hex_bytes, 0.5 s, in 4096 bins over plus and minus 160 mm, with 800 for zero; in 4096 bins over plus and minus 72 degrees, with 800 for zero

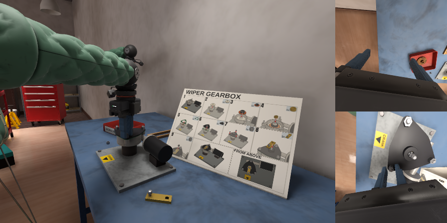R -138 206 547, 0 100 0, 42 0 91, 22. L -259 59 1185, 0 100 0, 44 0 -90, 110. Camera 1183, 1 22 98, 100 -3 0

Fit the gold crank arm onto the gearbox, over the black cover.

6FD7695C57FC7FD7ABB5C800800800800800800000
